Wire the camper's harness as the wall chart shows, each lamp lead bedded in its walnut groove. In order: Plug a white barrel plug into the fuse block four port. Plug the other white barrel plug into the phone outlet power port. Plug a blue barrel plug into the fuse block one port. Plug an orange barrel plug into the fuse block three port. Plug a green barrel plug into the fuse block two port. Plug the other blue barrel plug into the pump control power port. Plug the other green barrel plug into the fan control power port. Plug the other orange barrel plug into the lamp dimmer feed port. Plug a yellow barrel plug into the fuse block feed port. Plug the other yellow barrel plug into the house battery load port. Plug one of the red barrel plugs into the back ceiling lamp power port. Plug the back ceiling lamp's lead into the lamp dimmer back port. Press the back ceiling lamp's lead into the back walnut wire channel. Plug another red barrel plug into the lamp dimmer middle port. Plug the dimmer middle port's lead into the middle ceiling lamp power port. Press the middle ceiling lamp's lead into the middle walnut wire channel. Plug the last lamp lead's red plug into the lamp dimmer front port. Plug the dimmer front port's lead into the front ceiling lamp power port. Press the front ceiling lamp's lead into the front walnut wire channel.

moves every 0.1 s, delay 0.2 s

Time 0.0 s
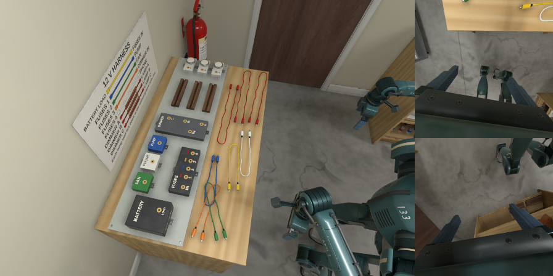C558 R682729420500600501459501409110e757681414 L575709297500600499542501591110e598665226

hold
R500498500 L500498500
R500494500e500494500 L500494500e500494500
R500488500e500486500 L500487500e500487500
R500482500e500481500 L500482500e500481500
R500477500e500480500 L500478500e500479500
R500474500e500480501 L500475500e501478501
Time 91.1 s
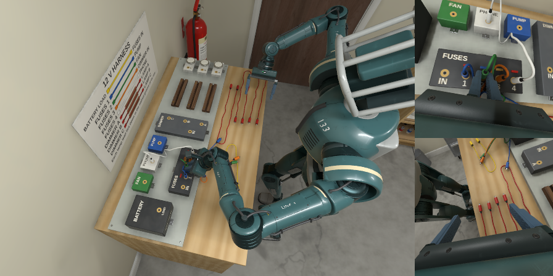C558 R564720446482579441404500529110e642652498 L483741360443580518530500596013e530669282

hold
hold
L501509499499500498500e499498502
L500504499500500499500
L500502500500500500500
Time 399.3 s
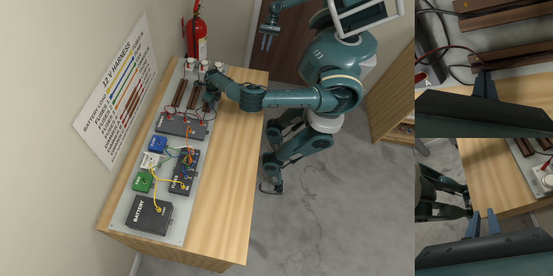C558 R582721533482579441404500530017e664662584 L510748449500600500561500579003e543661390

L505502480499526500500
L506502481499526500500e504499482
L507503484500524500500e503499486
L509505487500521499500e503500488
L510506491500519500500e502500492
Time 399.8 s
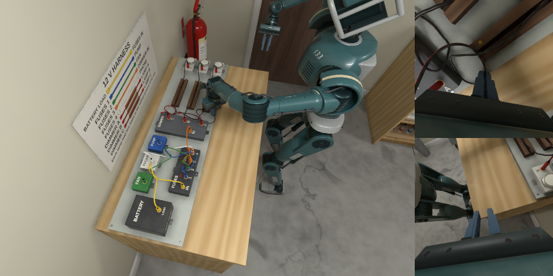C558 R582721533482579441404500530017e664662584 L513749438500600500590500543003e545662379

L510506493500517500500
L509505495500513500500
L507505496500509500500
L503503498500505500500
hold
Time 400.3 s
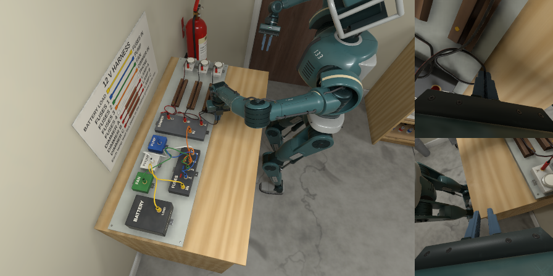C558 R582721533482579441404500530017e664662584 L518752434500600500599500513003e546662374

hold
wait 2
L499500498500495500500
L498500496500490500500
L497500494500484500500
L496499493500479500500
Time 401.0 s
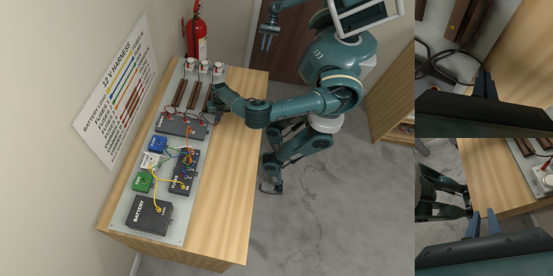C558 R582721533482579441404500530017e664662584 L518753433500600500599500513003e546662373

L496499492500477500500
L496500492500478500500e501498497
L496500494500482500500e501496498
L497500496500487500500
L498500498500493500500
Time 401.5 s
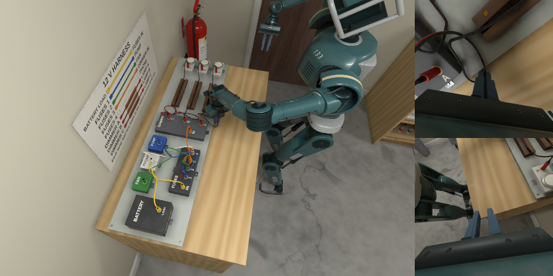C558 R582721533482579441404500530017e664662584 L516752430500600500588500548003e547662370

hold
hold
hold
hold
L500500500500500500514
hold
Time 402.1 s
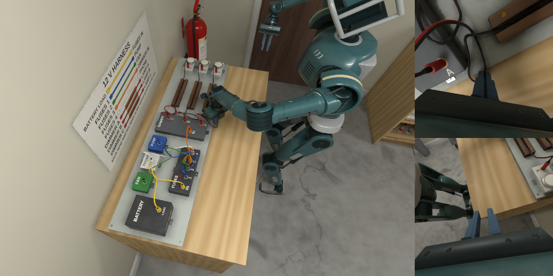C558 R582721533482579441404500530017e664662584 L516752428500600500581500559003e547662370

hold
hold
L500495500
L500487500
L500476500
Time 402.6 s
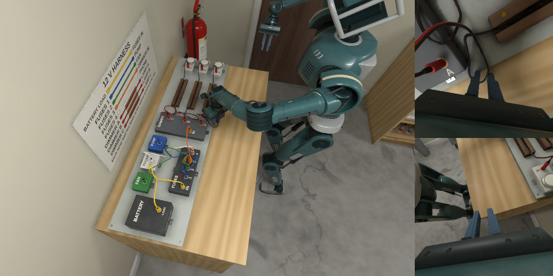C558 R582721533482579441404500530017e664662584 L516752428500600500581500559017e547662370

L501466500
L501461507502499502500e505478495
L502461518506496506500e505479496
L503468530510493511500
L504480539514490515500
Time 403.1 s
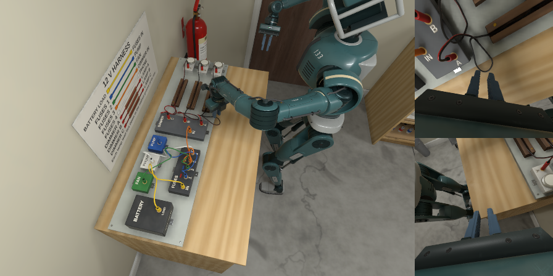C558 R582721533482579441404500530017e664662584 L516736431497600503580501560017e549654367

L504489545516488517500
L504493547516488517500
L505494547516489517500
L505494546517489517500
L504494540516489516500
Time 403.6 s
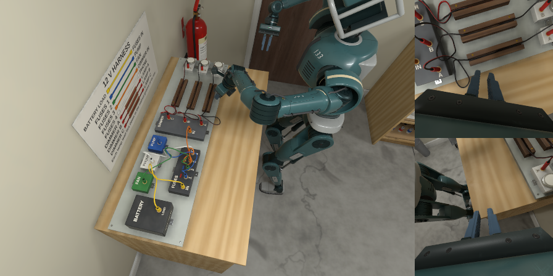C558 R582721533482579441404500530017e664662584 L518727453465591525566505575017e549650369

L503495531512491512500e492514521
L501497520508495508500e495508515
L500498508
L500500501
hold
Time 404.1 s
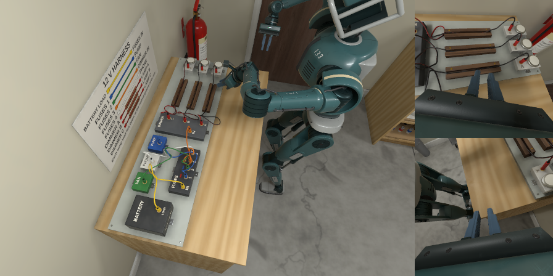C558 R582721533482579441404500530017e664662584 L519724471443573536554500584017e545656381

L500500500
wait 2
R500500500500500500533 L503500493502496496533
L506500486504491492500
L510500477506486488500
L513501472507482484500
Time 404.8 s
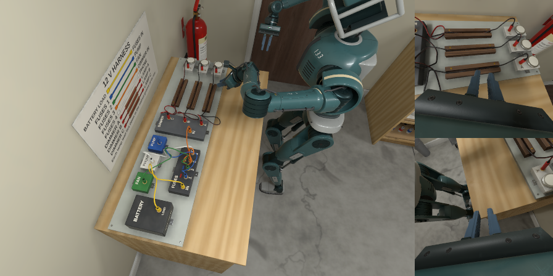C558 R582721533482579441404500530025e663662584 L520724468444575535550496587023e545657378

L514500470508481482500
L514500470508481482500e512501469
L514500470508481482500e514500469
L514500470508481482500e516502468
L515500470508481482500e518504467
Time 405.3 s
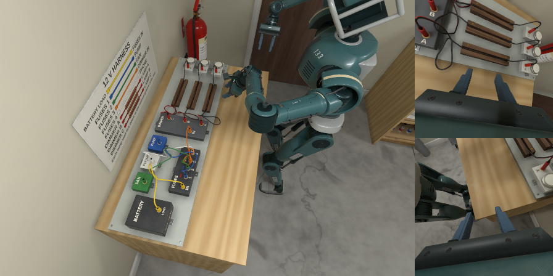C558 R582721533482579441404500530050e664662584 L527724455456584530518475595050e550658365

L515500471508481483500e520504468
L514499472508481483500
L514499471508480482500
L514499471508481482500
L514499471508481482500
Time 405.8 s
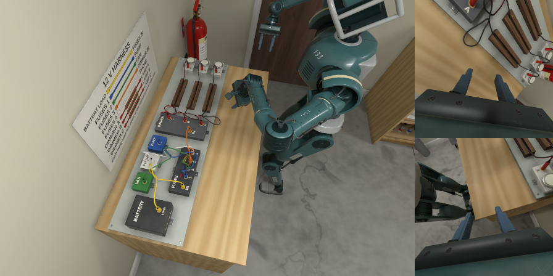C558 R582721533482579441404500530050e664662584 L535724438474591532473461588050e560660348

L514498472508481482500
L514498473508482482500
L514498472508482482500
L514498472508481483500
L514498472508481483500
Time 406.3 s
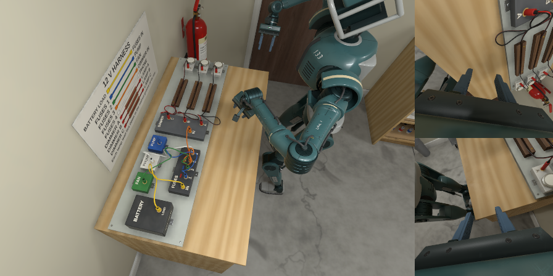C558 R582721533482579441404500530050e664662584 L543723423493591540431466564050e577664332

L513498473508481482500
L513497472508481482500
L513497473508482483500
L510498478506485486500
L507499484504489489500
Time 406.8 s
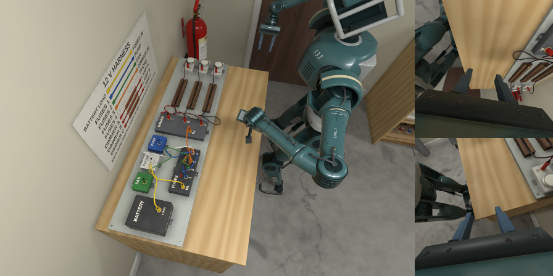C558 R582721533482579441404500530050e664662584 L550722408505584554406486530050e598667323

L503500492
L501500498501499498500
hold
hold
hold
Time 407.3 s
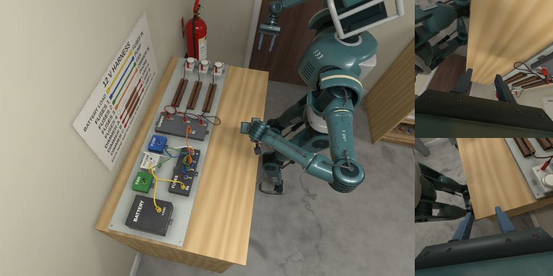C558 R582721533482579441404500530050e664662584 L554721400508579561401500513050e608668321

hold
hold
hold
hold
hold
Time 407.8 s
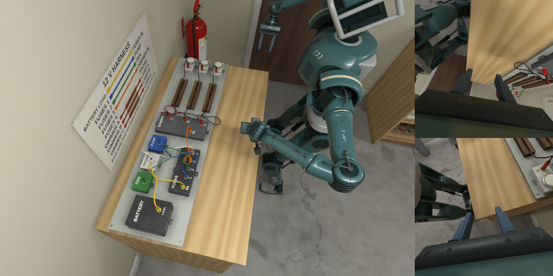C558 R582721533482579441404500530050e664662584 L554721400508579561401500513050e608668321

hold
hold
hold
hold
hold
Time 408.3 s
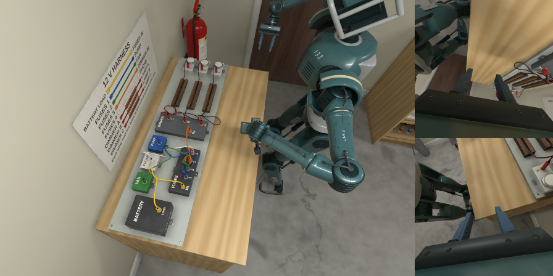C558 R582721533482579441404500530050e664662584 L554721400508579561401500513050e608668321

done
